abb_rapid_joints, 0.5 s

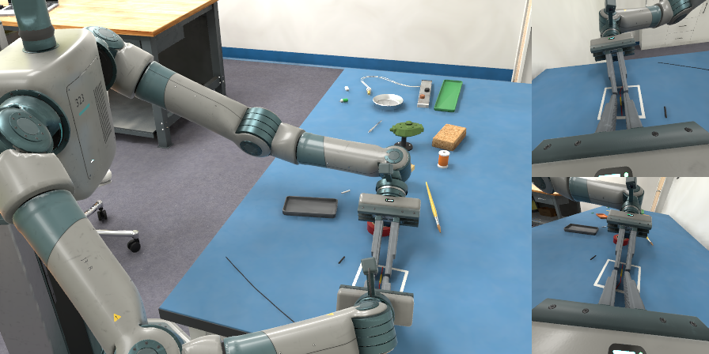R joints 43 37 -37 71 -70 69 -74, 711 -189 16, 17 89 -43, 98 -18 0, 16. L joints 59 -5 -34 34 89 -81 93, 721 -151 17, -19 -86 -46, -98 22 -1, 16. Torso joints 651. Base. Camera 576 -1052 787, -8 85 -51, 100 6 -5
T_ROB_R: MoveAbsJ [43.3,36.7,-37.0,70.8,-69.7,69.1,-74.3], vmax, fine, tool0;
T_ROB_R: g_MoveTo 15.7;
T_ROB_L: MoveAbsJ [59.5,-4.7,-33.9,33.8,88.6,-81.2,93.4], vmax, fine, tool0;
T_ROB_L: g_MoveTo 16.1;
Set_torso [651.1];
Set_base [0.0,0.0,0.0];

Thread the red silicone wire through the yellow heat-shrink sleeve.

T_ROB_R: MoveAbsJ [45.4,39.4,-36.5,74.7,-68.8,70.3,-69.6], vmax, fine, tool0;
T_ROB_R: g_MoveTo 39.6;
T_ROB_L: MoveAbsJ [59.8,-2.2,-33.4,42.0,88.6,-83.5,100.5], vmax, fine, tool0;
T_ROB_L: g_MoveTo 40.1;
Set_base [-0.1,0.1,0.0];
